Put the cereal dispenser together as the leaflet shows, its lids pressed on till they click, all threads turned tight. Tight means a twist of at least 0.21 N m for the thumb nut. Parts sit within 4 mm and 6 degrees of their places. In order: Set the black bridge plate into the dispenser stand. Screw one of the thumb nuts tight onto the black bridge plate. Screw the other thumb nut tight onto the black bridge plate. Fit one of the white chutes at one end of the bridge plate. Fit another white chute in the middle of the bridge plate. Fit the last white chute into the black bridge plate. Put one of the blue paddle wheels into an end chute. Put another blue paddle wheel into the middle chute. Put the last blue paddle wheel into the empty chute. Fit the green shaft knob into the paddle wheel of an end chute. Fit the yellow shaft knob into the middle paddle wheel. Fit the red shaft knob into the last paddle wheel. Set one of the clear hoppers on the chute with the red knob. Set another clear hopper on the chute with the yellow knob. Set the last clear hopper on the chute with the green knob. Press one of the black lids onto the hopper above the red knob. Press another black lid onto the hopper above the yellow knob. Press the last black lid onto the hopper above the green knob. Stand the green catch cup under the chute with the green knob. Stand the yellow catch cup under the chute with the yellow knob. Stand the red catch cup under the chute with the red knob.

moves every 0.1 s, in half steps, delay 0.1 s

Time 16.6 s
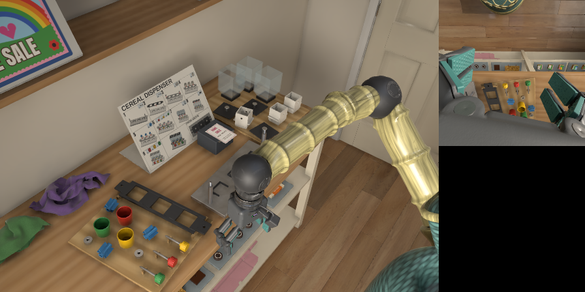C543 R527720406500600500418500443112e620664483

hold
R500496500
R500486500e500486500
R500470500e500470500
R501458498e500458500
R501450498e501454498
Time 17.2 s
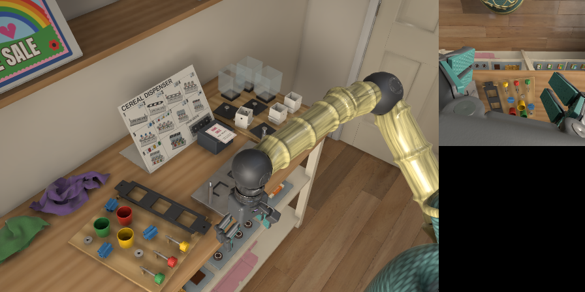C543 R527716406500600500418500443112e620660483

R500450500e501454498
R500452500e501456498
R498456499e500458500
R499460497e498460499
R501462498e500460500
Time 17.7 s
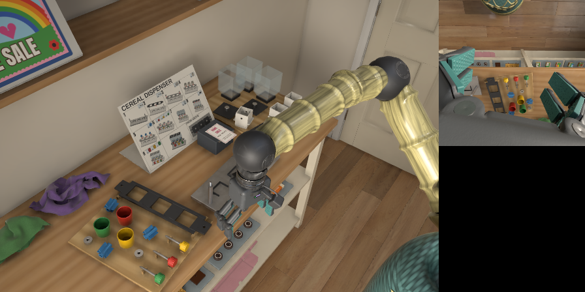C543 R527703406500600500418500443112e620648483

R500460500e500460500
R500460500e500460500
R500462500e500460500
R500462500e499460502
R500468500e498462504
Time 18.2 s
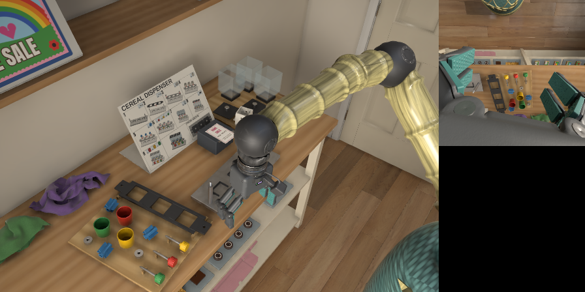C543 R527692406500600500418500443112e620637483

R500482500e497474501
hold
hold
hold
R501498498
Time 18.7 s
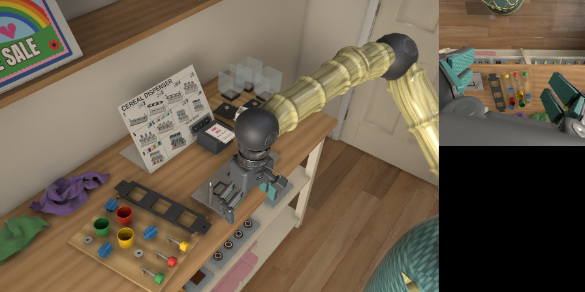C543 R527689406500600500418500443112e620632483

hold
B503500497
B511500487
B522499472
R498502508 B532499458
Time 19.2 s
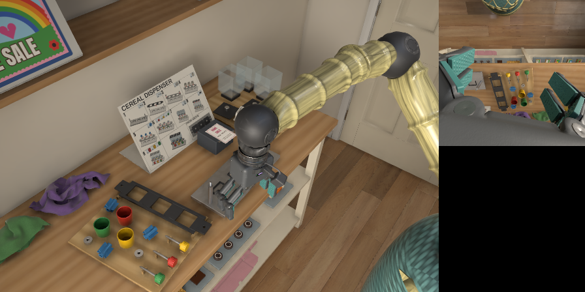C543 R527689411500600501416500445112e621632485

B542498448
R500500504 B550497438
R501498503 B555497431
R502500505 B557496429
B558496427
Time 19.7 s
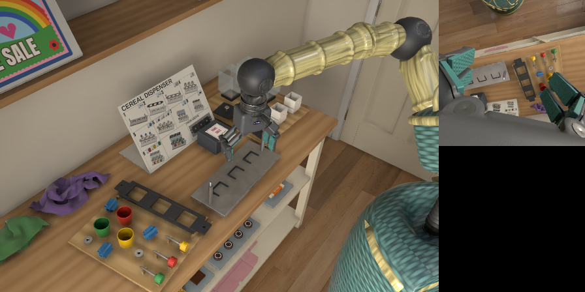C543 R531689458500600500406500465112e638632507

B556496431
B552497437
B544498447
B534498458
B524499470
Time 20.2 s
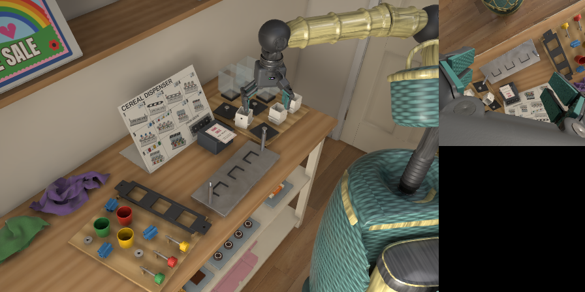C543 R547689506500600500401500488112e663632529

B513499486
R496500494 B504500500
R494500493 B501500512
B501500522
B502500533
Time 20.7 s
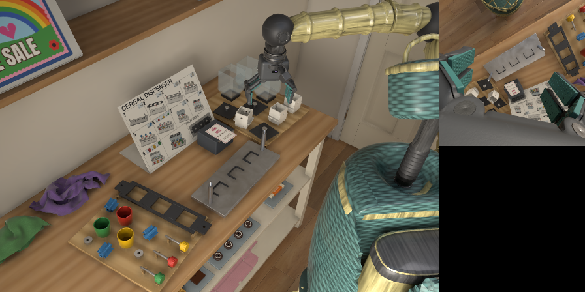C543 R548689510500600500401500489112e667632534

B503500543
R496500498 B503500552
B504500561
B505500568
R497500501 B506500573
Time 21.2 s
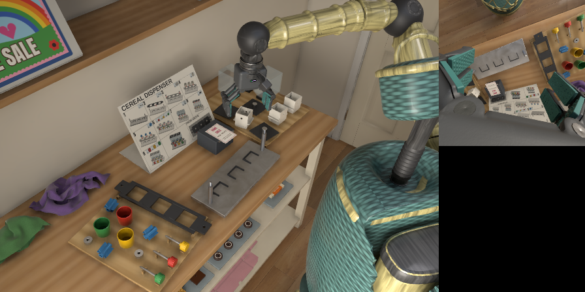C543 R529689496500600500404500471112e644632541

B506500577
B507500579
B507500581
B506500579
B506500577
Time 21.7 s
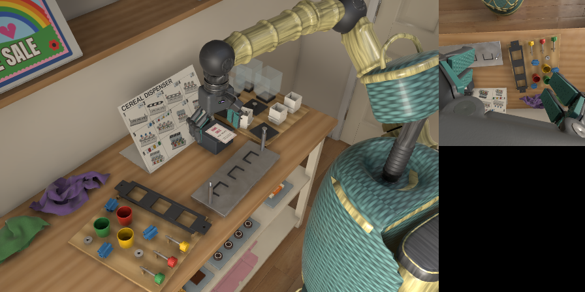C543 R506689469500600500417500444112e604632545

B507500574
B506500568
B505500561
B505500552
R504498500 B504500544
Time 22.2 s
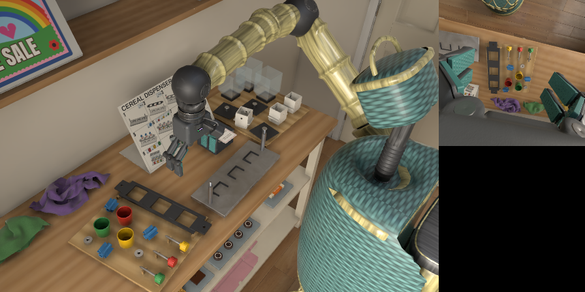C543 R493689441500600500434500425112e568632538

B503500534
B502500523
R502500501 B501500512
R501500503
hold
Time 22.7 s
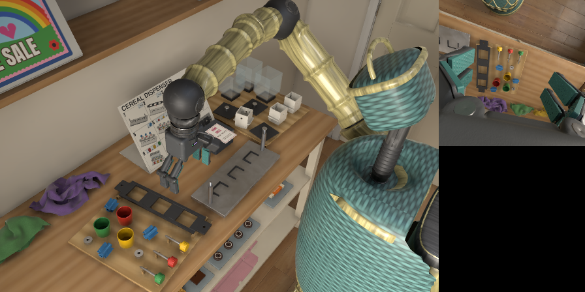C543 R491689429500600500441500419112e553632533

hold
hold
hold
hold
R494520517
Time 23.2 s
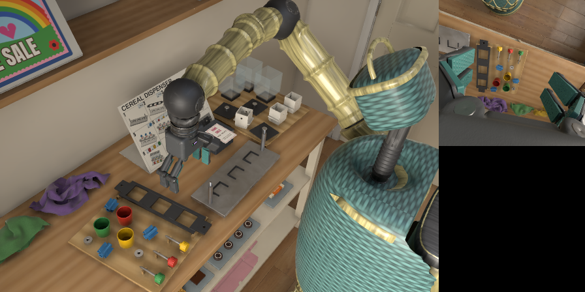C543 R490689430500600500441500419112e553632533

R485542537500498500500
R480564552
R478576556500498500500
R478584556500498500500
R478584556500498500490
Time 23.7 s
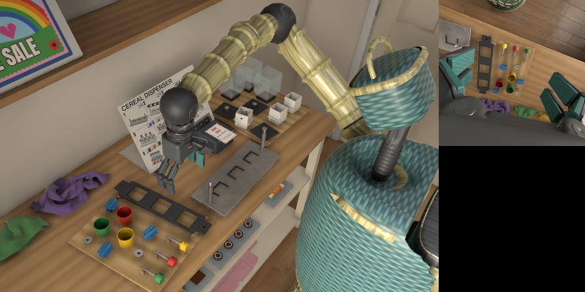C543 R486704441500600500442500418112e553640541

R478584556500498500500
R478584556502496501500
R478582556
R479584554499498502500
R479586554500498500500
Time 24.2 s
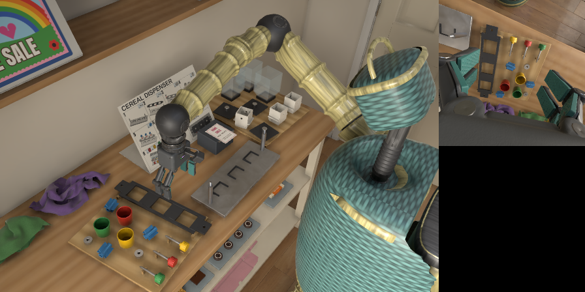C543 R481727457500600500444500417102e552653552

R478586556500498500500
R479584554502498501500
R479584554501498503500
R481584555499498502500
R481586555500496500500
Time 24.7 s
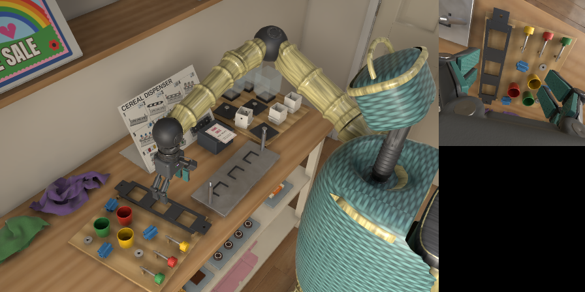C543 R475750472500600500446500416102e553667560

R478586556
R477584553502498501500
R480582552
R481582551501498503500
R484566543
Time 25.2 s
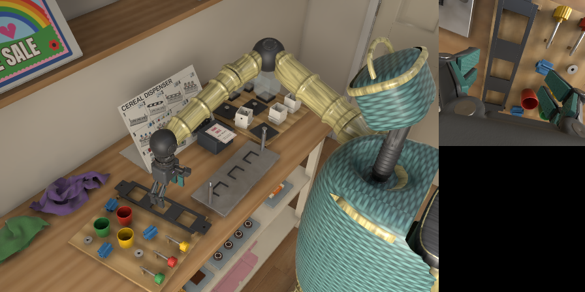C543 R469773487500600500448500415102e553681566

R489550532500498500500
R493524514
hold
hold
hold
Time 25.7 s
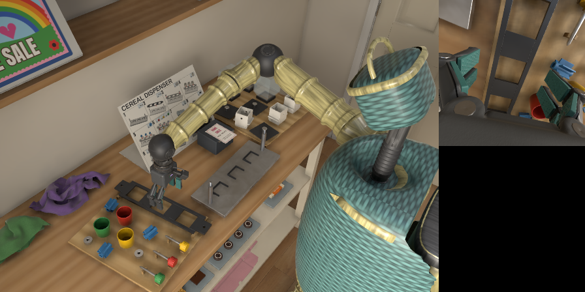C543 R467782492500600500449500414102e553687568

hold
R500500500
R501512498
R501536498
R499556497
R499562497
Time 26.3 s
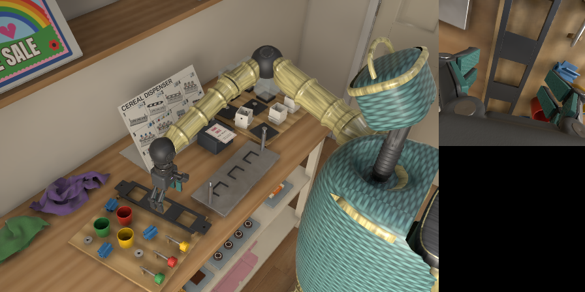C543 R467788492500600500449500414102e553689568

R501556498
R501548498
R501534498
hold
hold
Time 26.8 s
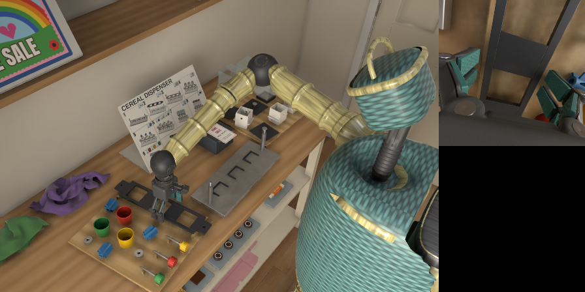C543 R467800492500600500449500414102e550696567

hold
R500500500500500500460
R500502500500500500460
R500500500500500500460
R501500498500500500460
